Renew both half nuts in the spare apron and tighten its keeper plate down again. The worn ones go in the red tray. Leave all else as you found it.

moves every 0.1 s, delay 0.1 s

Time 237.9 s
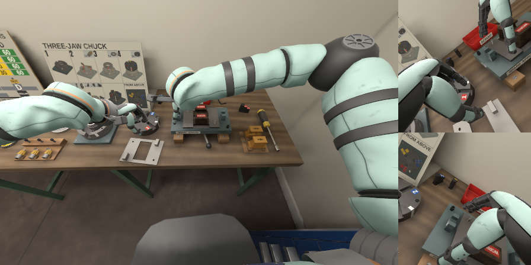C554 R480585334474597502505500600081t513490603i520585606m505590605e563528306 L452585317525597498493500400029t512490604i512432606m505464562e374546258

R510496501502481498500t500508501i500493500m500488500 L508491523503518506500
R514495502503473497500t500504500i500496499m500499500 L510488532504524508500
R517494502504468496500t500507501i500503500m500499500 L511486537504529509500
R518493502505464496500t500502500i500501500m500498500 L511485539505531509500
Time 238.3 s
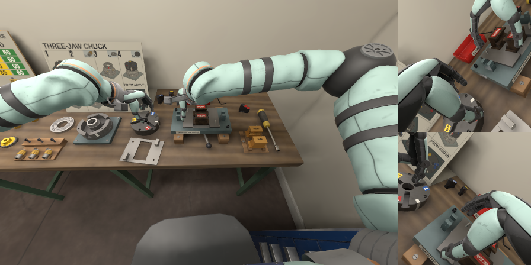C554 R484584335479598497472497596068t513499604i520578606m505582605e573531305 L455581329515599496462502407029t512490604i512432606m505464562e378547265

R518493502505462495500t500504501i500499500m500497500 L510486535506528508500
R518493502504462495500t500509500i500494500m500495500 L509489529505523507500
R517493502504463495500t500516500i500492500m500493500 L506492519503516505500
R517493502505463495500t500497499i500500499m500498500 L503495510503510503500
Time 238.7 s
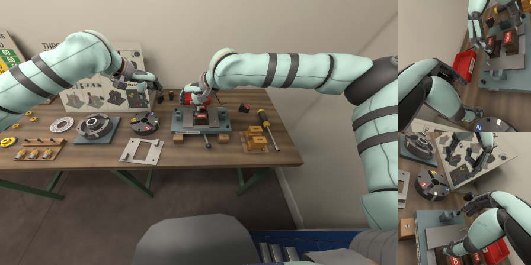C554 R492581336489599495424495565059t513506605i520577606m505578605e585534302 L459576344503600498430501429029t512490604i512432606m505464562e389548277

R516494501505462496500 L501496504502505502500
R515496500505463496500
R514503500504468496500
R512511500503476496500m500501500
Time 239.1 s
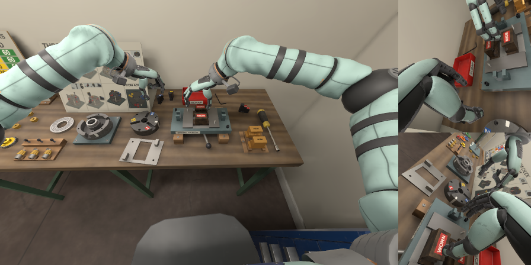C554 R499580337497600498401497515062t513502604i520577605m505577605e588539301 L459576346500600500425500434029t512490604i512432606m505464562e392548280

R506516500502487498500
R502517499501495499500
R501510499
R500502499
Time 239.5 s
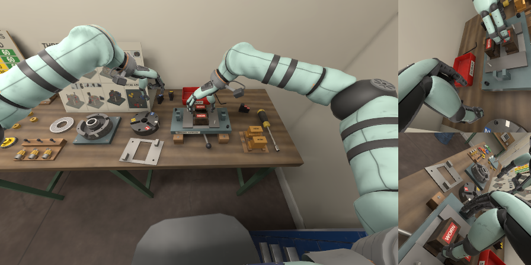C554 R502587337500600500400500497064t513501604i520578605m505577605e587545302 L459576346500600500425500434029t512490604i512432606m505464562e392548279

hold
R500499498
R500500498t500501500i500499500m500499500 L500499499
R500506499
